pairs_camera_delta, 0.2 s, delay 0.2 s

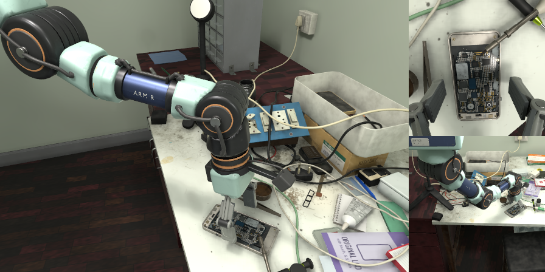R 69 159 558, 17 86 47, -51 49 -71, 82. Camera 475, -2 -83 -56

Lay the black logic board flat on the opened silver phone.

position x=-31 y=-56 z=-17 rotation rx=+0.0 ry=+0.0 rz=+0.1 grip=+14
